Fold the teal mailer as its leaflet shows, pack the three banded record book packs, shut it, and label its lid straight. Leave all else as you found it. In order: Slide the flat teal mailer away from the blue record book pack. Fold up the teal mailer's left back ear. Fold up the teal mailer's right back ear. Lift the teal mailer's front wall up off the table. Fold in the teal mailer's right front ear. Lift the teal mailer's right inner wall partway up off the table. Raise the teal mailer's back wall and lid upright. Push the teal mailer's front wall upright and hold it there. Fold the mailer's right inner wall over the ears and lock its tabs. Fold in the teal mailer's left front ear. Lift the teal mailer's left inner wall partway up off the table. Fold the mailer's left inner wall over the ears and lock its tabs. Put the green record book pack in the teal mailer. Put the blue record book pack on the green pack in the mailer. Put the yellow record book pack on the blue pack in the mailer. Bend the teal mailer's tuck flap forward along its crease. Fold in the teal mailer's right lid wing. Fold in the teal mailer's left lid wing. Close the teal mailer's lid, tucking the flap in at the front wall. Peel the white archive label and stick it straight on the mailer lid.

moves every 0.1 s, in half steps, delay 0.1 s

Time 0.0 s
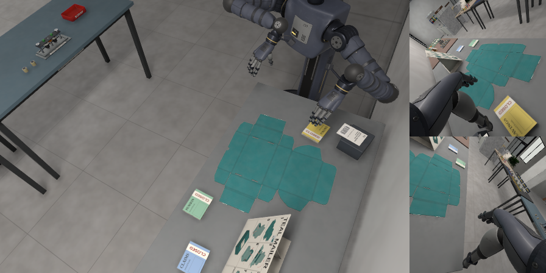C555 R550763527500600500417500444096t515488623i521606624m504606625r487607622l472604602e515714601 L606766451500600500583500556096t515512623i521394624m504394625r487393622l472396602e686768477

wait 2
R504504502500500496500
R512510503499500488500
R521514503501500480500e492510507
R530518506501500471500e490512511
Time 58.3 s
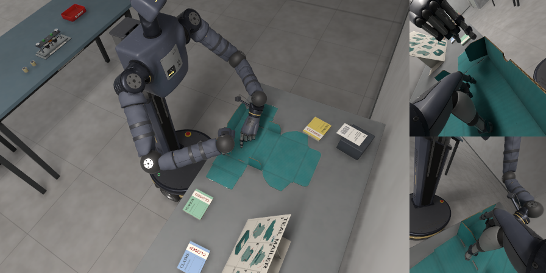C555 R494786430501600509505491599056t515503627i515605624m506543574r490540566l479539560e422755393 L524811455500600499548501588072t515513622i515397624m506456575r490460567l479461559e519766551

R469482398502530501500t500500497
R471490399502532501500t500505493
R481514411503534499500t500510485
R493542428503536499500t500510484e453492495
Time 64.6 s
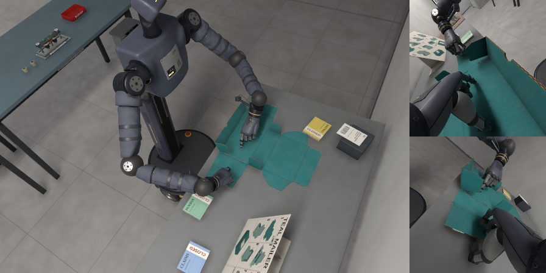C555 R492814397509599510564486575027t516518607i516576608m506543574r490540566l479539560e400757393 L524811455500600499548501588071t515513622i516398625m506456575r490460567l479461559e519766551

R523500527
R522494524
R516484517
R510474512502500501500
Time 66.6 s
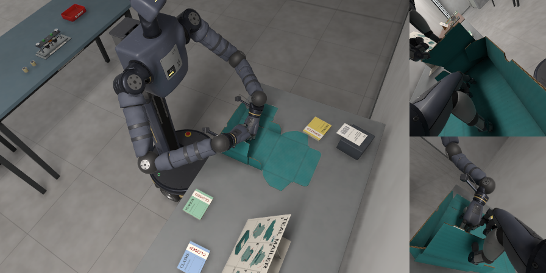C555 R515781435518596521563473573027t516517606i516576608m506543574r490540566l479539560e418759396 L524811455500600499548501588070t515512622i515398625m506456575r490460567l479461559e519766552

R504504497
Li502511503
hold
R503504499
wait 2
R483508463 Li502510502
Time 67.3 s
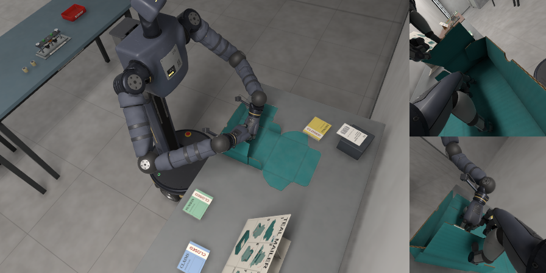C555 R515781434518596521563473573027t516517606i516576608m506543574r490540566l479539560e417759396 L524811455500600499548501588070t515512622i515398625m506456575r490460567l479461559e519766551

R460514427 Lt502496501
R451524414499500502500
R454528417496500503500 Lt501496501
R460514418496500505500e463474480
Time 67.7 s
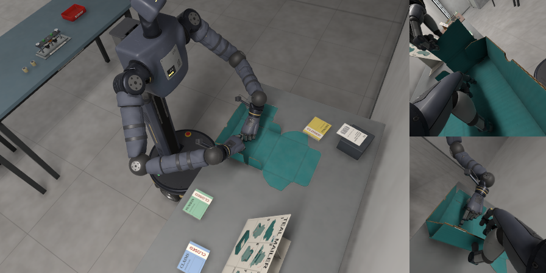C555 R506785420517596520563474573027t516517606i516576608m506543574r490540566l479539560e409757393 L524811455500600498548501588070t515513622i516398625m506456575r490460567l479461559e519766552

R474492425495498506500t499496503i499504503 Lt501495501
R519470452492494507500t499494506i499506506 Li501510502
R566460479489490508500t499497503i499503502
R595470493488488510500t500494508i500505507
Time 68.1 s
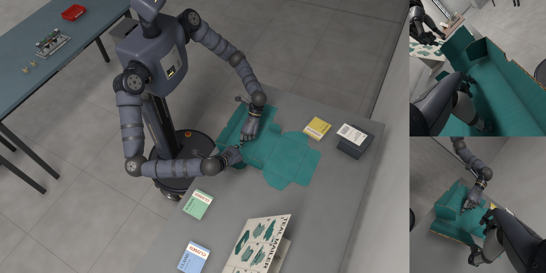C555 R505781407513598516562479576034t515513611i515581612m506543574r490540566l479539560e407752389 L524811455500600498548501588070t515513622i515398625m506456575r490460567l479461559e519766552

R602492496488488510500t500496506
R593526496489488508500
R582554496490490506500
R577570497491490505500
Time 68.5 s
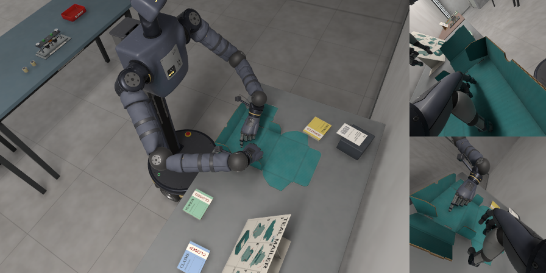C555 R524782406505599509555490583041t515508617i515585618m506543574r490540566l479539560e433747393 L524811455500600499548501588070t515512622i515398624m506456575r490460567l479461559e519766551

R571568497492490503500
R544546497495494502500
R516518499
hold
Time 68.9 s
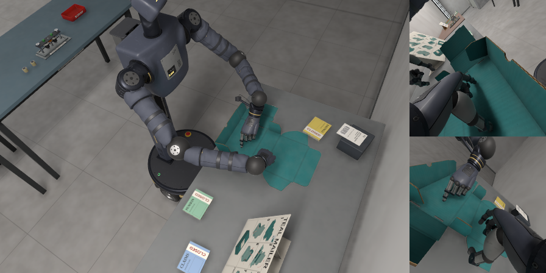C555 R536793406502600505551495586041t515509617i515585618m506543574r490540566l479539560e451744402 L524811455500600499548501588070t515512622i516398624m506456575r490460567l479461559e519765551

hold
R504504497
hold
hold
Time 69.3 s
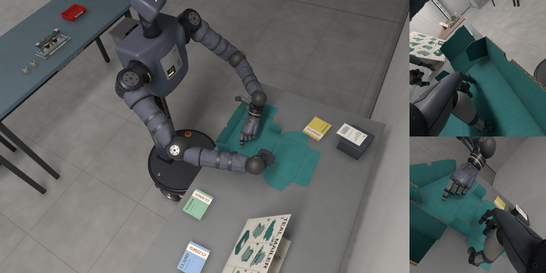C555 R536793406503600505551495586041t515509617i515585618m506543574r490540566l479539560e450745402 L524811455500600499548501588070t515512622i515398624m506456575r490460567l479461559e519766551

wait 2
R501524498
R501546498
R503556499
R503556499
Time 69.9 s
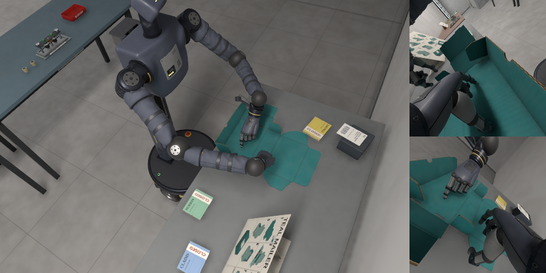C555 R536798406503600505551495586041t515509617i515585618m506543574r490540566l479539560e451746403 L524811455500600499548501588070t515512622i515398624m506456575r490460567l479461559e519766551

R502556501
R500550500
R494530504
R481510511497502501500
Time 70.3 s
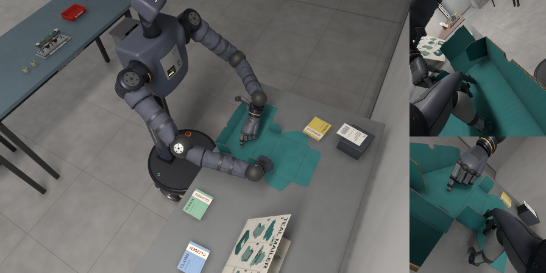C555 R535809406503600505551495586041t515509617i515585618m506543574r490540566l479539560e453748407 L524811455500600499548501588070t515512622i515398624m506456575r490460567l479461559e519766551

R473486514494502499500e442520467
R468472516487500498500
R464472520478500496500
R463476522469502490500
